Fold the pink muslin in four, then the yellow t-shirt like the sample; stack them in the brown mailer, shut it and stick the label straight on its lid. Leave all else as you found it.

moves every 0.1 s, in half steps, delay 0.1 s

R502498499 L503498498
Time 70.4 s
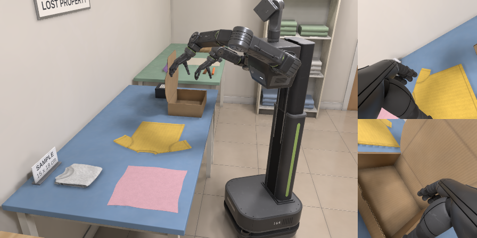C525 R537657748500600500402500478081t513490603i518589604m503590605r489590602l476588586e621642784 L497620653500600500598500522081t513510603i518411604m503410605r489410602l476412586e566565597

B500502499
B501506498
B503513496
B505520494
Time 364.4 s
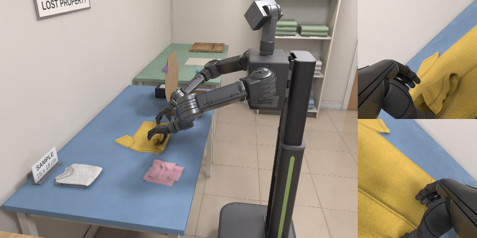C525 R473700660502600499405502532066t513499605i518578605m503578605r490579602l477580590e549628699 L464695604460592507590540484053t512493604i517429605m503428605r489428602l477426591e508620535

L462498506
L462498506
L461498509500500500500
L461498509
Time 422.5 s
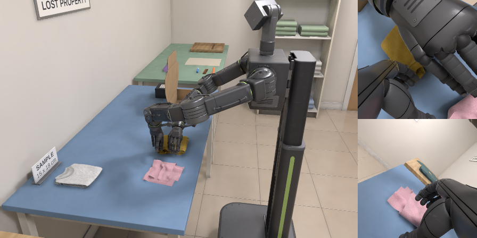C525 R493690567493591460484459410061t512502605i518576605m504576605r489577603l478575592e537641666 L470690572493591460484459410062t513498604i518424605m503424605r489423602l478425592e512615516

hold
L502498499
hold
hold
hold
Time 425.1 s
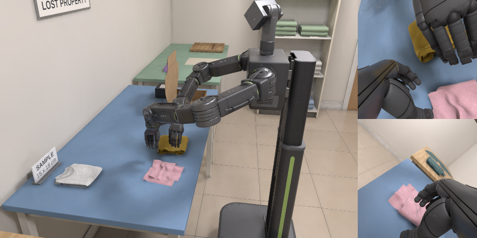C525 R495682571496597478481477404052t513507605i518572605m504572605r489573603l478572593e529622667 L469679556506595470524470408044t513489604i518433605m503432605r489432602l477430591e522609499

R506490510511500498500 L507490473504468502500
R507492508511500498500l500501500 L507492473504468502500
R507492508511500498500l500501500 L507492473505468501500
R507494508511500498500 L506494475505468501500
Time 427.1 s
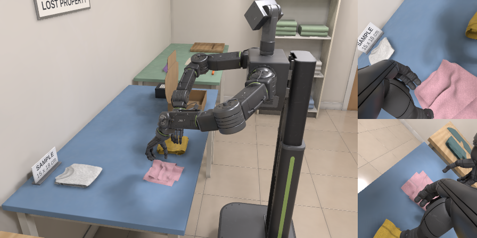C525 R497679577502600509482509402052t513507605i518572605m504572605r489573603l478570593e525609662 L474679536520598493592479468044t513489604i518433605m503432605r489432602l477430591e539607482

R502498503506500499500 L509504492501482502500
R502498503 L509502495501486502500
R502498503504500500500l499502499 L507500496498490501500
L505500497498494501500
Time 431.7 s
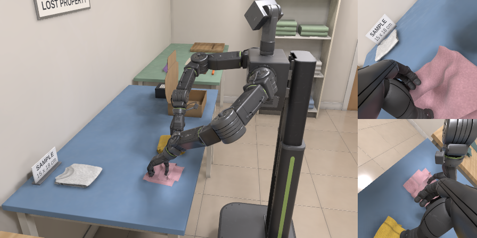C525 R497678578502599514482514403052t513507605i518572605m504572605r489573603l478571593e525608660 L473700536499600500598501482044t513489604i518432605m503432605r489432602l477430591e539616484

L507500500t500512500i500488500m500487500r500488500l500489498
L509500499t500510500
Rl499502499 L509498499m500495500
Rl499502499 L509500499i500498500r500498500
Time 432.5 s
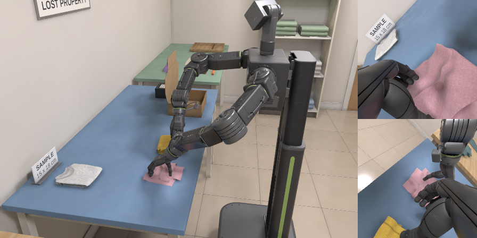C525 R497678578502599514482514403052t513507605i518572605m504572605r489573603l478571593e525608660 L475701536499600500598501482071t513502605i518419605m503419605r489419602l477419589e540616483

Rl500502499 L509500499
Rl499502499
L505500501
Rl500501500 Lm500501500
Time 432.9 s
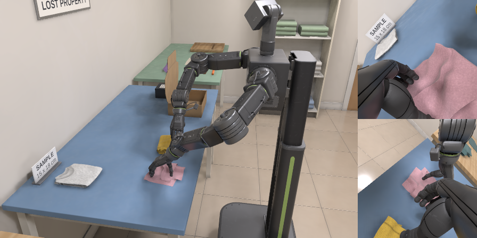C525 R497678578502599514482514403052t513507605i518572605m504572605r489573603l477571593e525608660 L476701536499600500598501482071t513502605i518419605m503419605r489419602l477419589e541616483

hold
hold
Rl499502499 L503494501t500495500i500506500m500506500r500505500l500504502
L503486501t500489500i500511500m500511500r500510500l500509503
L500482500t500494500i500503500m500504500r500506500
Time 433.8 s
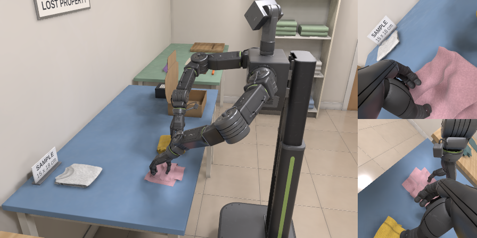C525 R497678578502599514482514403052t513507605i518572605m504572605r489573603l477571593e525608660 L476698536499600500598501482028t514475603i518437605m503432605r489430602l477430592e542615482

L492494495
L489496493
Rl500501500 L487496494
Rl500501500
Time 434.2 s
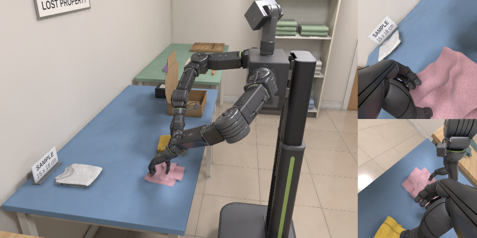C525 R497678578502599514482514403052t513507605i518572605m504572605r489573603l478570593e525608660 L475697534499600500598501482044t512488604i518432605m503432605r489431602l477430592e542614482

hold
Rl499502499
hold
hold
Rl500501500 L503504501
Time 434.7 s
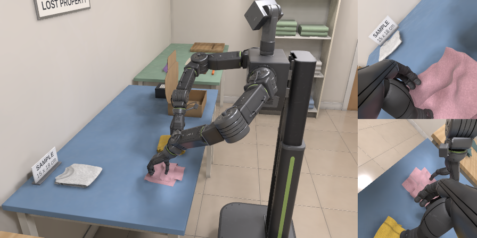C525 R497678578502599514482514403052t513507605i518572605m504572605r489573603l478570593e525608660 L474697534499600500598501482045t512490604i518432605m503431605r489431602l477430592e542614482

Rl500501500 L502510499
L500514500
Rl500502499 L501514502499500498500
L501512502
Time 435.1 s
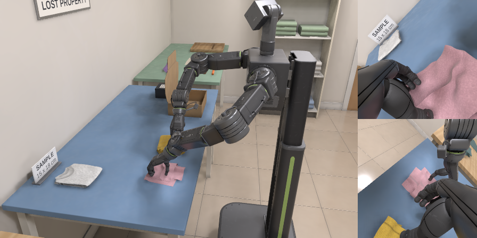C525 R497678578502599514482514403052t513507605i518572605m504572605r489573603l478571593e525608660 L474699534499600500598501481045t512490604i518432605m503431605r489431602l477430592e541615482

Rl499503499 L503512501
Rl500501500 L503508501500498500500
hold
hold
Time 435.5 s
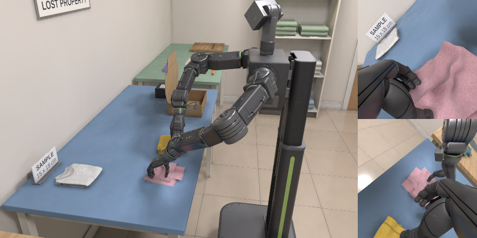C525 R497678578502599514482514403052t513507605i518572605m504572605r489573603l478570593e525608660 L474701534500600500598500482046t512490604i518432605m503431605r489431602l477430592e540616483

Rl499502499
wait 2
Rl500501500
Rl500501500
L503502501m500501501
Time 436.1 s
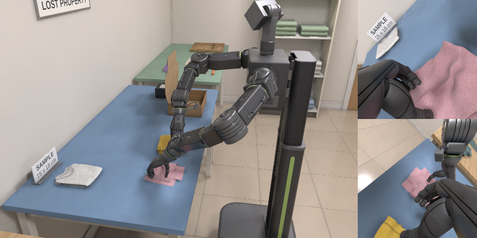C525 R497678578502599514482514403052t513507605i518572605m504572605r489573603l478570593e525608660 L474701534499600500598501482046t512490604i518432605m503431605r489431602l477430592e540616483

Rl500502499 Lt501501501
hold
hold
Rl500501500
Lt501500500
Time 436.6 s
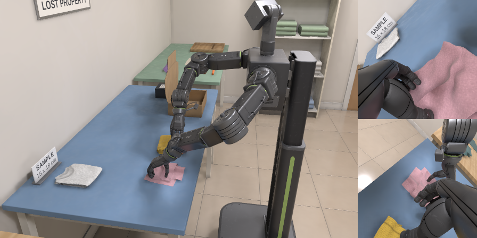C525 R497678578502599514482514403052t513507605i518572605m504572605r489573603l478569593e525608660 L473701534499600500598501482046t512490605i518432605m503432606r489431602l477430592e540616483

hold
Rl499502499
Rl499502499 Lt501500499
Lm500499500
Rl500501500 Lt501503500i500497500m500497500r500497500l500497500
L505502501t501510500i500491500m500490500r500491500l500494499
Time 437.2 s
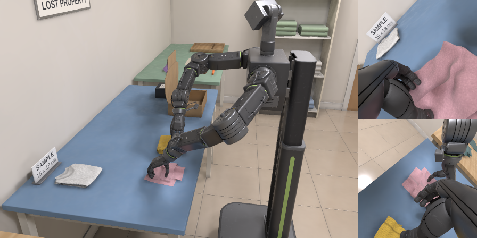C525 R497678578502599514482514403052t513507605i518572605m504572605r489573603l478569593e525608660 L473701534499600500598501482046t513490604i518432605m503432605r489431602l477430592e540616483

L507502500t501514500i500489500m501486500r500489500l500493498
Rl499502499 L509502499t501514499m501486499l500495498
L509502499t500511499i500495500m500489499l500497499
Rl499504499 L509500499t500506499
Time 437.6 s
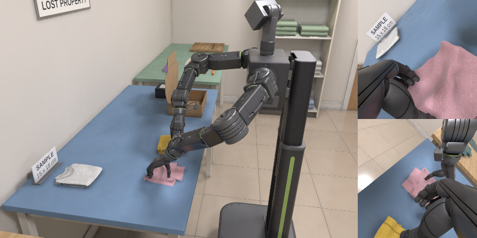C525 R498678578502599514482514403052t513507605i518572605m504572605r489573603l478570593e525608660 L474701534499600500598501482068t514502604i518422606m504421605r489421603l477422590e541616483

L509500499
L509502499t499494501i500502500m500502501r500504500l500502501
L509502499t500484502i500507501m500506501r500505500
L509500499t500475501i500511501m500509501
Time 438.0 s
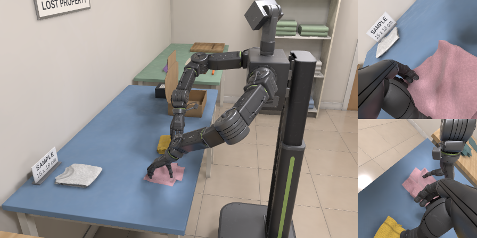C525 R497678578502599514482514403052t513507605i518572605m504572605r489573603l477574592e525608660 L475701533499600500598501482076t513506604i518420606m504415604r489421602l477421590e542616482

L507502500t501476500i500510500m500509500
Lt501485500r500502500l500502501
Lt500493499i500505499m500506500r500506500l500507501
Lt500495498i500507499m500509500r500512500l500512501
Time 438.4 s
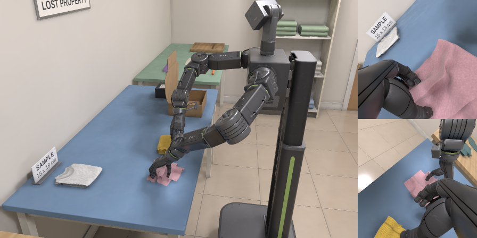C525 R498678578502599514482514403052t513507605i518572605m504572605r489573603l477574592e525608660 L476701533500600500598500482045t513485605i518431606m504425605r489425602l477423591e542616482

Lt500497499i500505499r500511500l499510500
Lt500499500m500506500r500508500l499507499
Li500502500r500505500l500504500
Ll500503500
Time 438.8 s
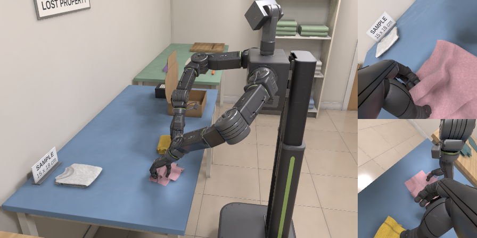C525 R497678578502599514482514403052t513507605i518572605m504572605r489573603l477574592e525608660 L476701533500600500598500482036t512483604i518436605m504433605r489437603l477436592e542616482

Lm500502500r500503500
Ll500502500
Lt500501500
Lt500507501i500494501m499495501r500493501l499494500
Lt500519501i500486502m499483502r500482501l499484499
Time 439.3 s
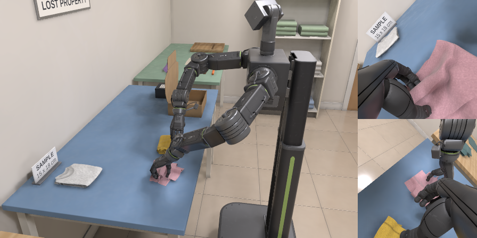C525 R498678578502599514482514403052t513507605i518572605m504572605r489573603l477574592e525608660 L476701533500600500598500482035t512483604i518437605m504436605r489441603l477440592e542616482

Lt500525499i500478500m500478501r500473500l500479496
Lt501524497i500479497m500479499r500482499l500480494
Lt501517496i500485496m500483498r500487498
Lt501511496i500494498m500488498r500493499
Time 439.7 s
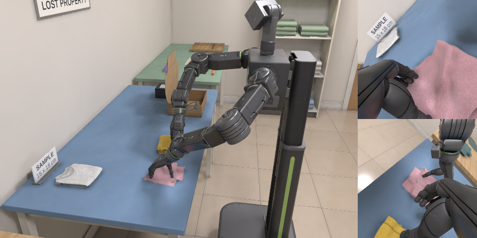C525 R498678578502599514482514403052t513507605i518572605m504572605r489573603l477574592e525608660 L476701533499600500598501482081t513511603i518411604m503411605r489415603l476414587e542616482

Li500499500m500492498
Lt500499500i500502501
Lt499496502m500499500
Lt499495502m500502501
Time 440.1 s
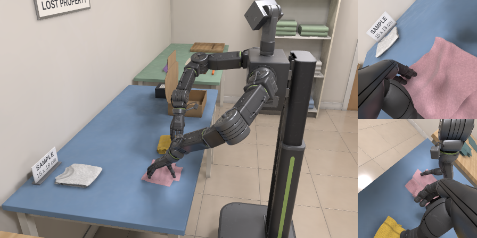C525 R497678578502599514482514403052t513507605i518572605m504572605r489573603l477574592e525608660 L476701533499600500598501482081t513515601i518410604m503404603r489410602l476412586e542616482

Lm500503501
Lm500504501
Lm500505501
L503500501
Lm501505501
Lm501505501
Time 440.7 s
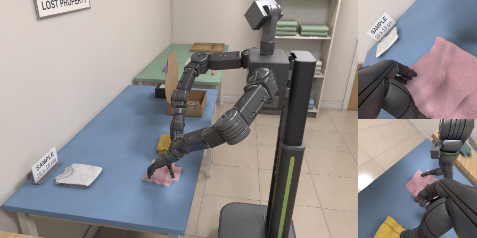C525 R497678578502599514482514403052t513507605i518572605m504572605r489573603l477574592e525608660 L476701533499600500598501482081t512511603i518411604m504408604r489410602l476412586e542616482

Lm500505502
Lm500505502
hold
Lm500505501
hold
L503500501m500505501
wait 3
L504490502
L504480502
L503470501m499502500
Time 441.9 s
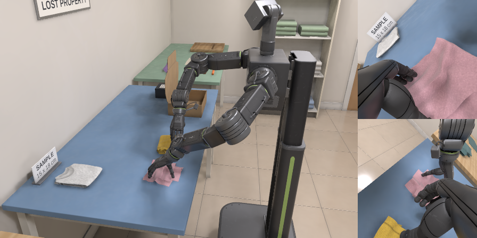C525 R497678578502599514482514403052t513507605i518572605m504572605r489573603l477574592e525608660 L476701533499600500598501482081t512510603i518411604m504412606r489410602l476412586e542616482

L501466502500502500500m500498499
L502466503m500497499
L503468501
L503478501m500498500
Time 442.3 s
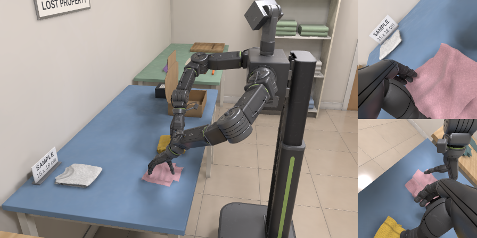C525 R497678578502599514482514403052t513507605i518572605m504572605r489573603l477574592e525608660 L476695533499600500598501482081t512510603i518411604m503412605r489410602l476412586e544614480

L503488501
hold
hold
hold
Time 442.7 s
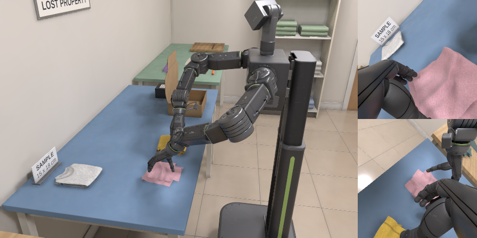C525 R497678578502599514482514403052t513507605i518572605m504572605r489573603l477574592e525608660 L476693533500600500598500482081t512510603i518411604m503410605r489410602l476412586e545613480

Rt500504500i500495500m500495500r500496500l500496500 L499496503500504500500t500489501i500505501m500506500r500506500l501504502
R503500501 L498492504500506500500t500484501i500511501m500511500r500511500l501508504
R502500499498500501500t500504500r500496500 L496488505500512500500t500485501i500513501m500512500r500511500l500508504
R501502497t500504500i500498500m500499500r500497500l500498499 L497484507500514500500t500487500i500511500m500512500r500511500l500507503
R501502497497500499500t500511499i500494500m500497500 L495482508500518500500t500494500i500511500m500512500r500511500l500509502
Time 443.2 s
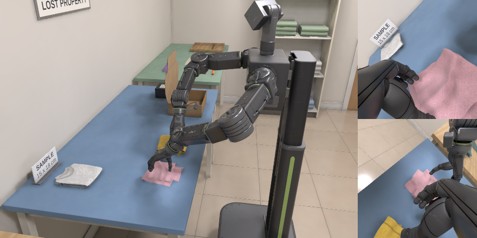C525 R497679578502599514482514403044t513510605i518567605m504568605r489569603l477570592e525608660 L476692534500600500598500478063t512496604i518422606m503420605r489420602l477419589e544612480

R502502496497500499500t500501500i500499500m500499500 L493480509500522500500t500498500i500499500m500503500r500506500
R502502496i500502500 L492478510500526500500t501488499i500504500m500502500r500506500l500506500
R500502496497500502500t500495500i500503500 L493478511500528500500t500498500i500502500m500502500r500502500l500502500
R499502494 L491480512498530501500m500505500r500503500l500502500
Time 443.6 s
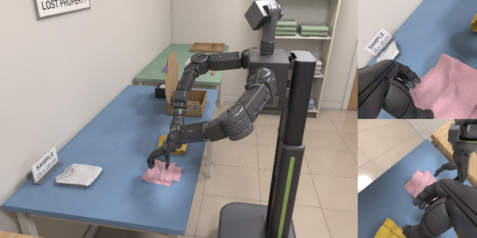C525 R497679577503599513482513403039t513514605i518565605m504566605r489567603l477568591e525609659 L474689535500600500594500466047t513488604i518428606m503429605r489430602l477429591e544611480

R499502494496500500500 L491484512498532501500t500499500m500501500
R499504494496500500500 L492488514500532500500t500502500i500502500m500502500
R499504494496500500500 L492492514500532500500
R499504491497500502500 L493494516500532500500
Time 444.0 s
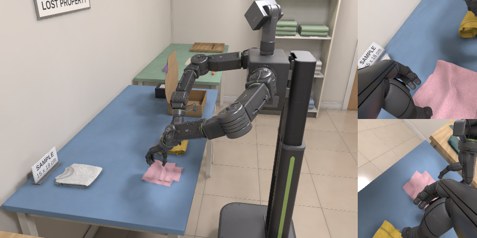C525 R496680575502599510482511402042t513512604i518566605m504566605r489567603l477568591e525610659 L472686537500600500586500449042t513486604i518432606m503432605r489433602l477431591e543609480

R499502491497500502500 L491494517500532500500
R499502491497500502500 L493496516500532500500e476492514
R499502494496500500500 L493496516500532500500e478494513
R499502494496500500500e499506491 L493494516500532500500
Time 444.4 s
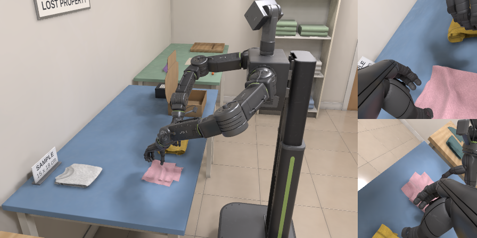C525 R496681573502600508482509402042t513512604i518566605m504566605r489567603l477568591e525611658 L471686539500600500574499433043t513488604i518433606m504433605r489433602l477431591e540608482

R499504491496500500500 L494494517498532501500
R499502491497500502500 L495496519498534501500
R499504491497500502500 L496498516499534498500
R498504489497500502500 L494496517500532500500
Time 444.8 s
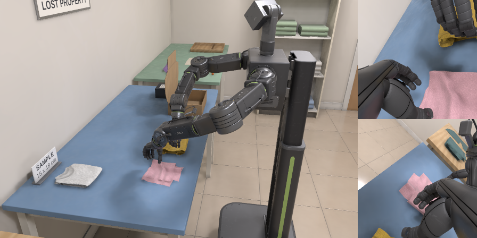C525 R495682572501600506482506402042t513512604i518566605m504566605r489567603l477568591e525612657 L469685542500600499559499419043t513488604i518433606m504433605r489433602l477431591e536608485

R497504488496500500500 L495496519500532500500
R497504488496500500500 L496498521500532500500
R497504488496500500500e504524491 L496498521500532500500
R497506488497500502500e505530488 L496498521498532501500
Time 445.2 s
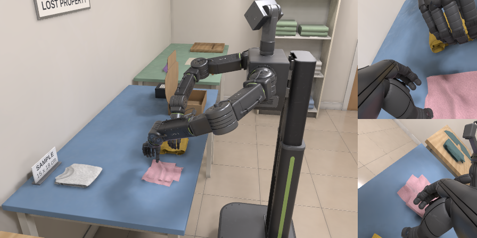C525 R494683569501600504482504402042t513512604i518566605m504566605r489567603l477568591e525614655 L468685545501600499542499409043t513488604i518433606m504433605r489433602l477431591e533610488

R498506485497500502500e507528491 L496498521498532501500
R497506483494500501500e506530487 L497498523497532499500
R496508481494500501500e507530484 L497500523497532499500
R494508478494500501500e508532479 L498502524498532501500
